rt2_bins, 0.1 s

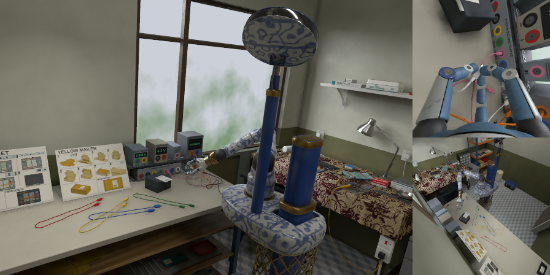R 613 64 89, 63 52 -58, 76 -57 33, 7, tips 0 -15 146, 5 3 142, -12 7 146. Base. Camera -876 1146 818, 75 -61 -26, -61 -79 9

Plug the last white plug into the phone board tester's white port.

0 133 124 125 128 129 114 255 128 130 127 127 127 126 130 127 126 128 128 128
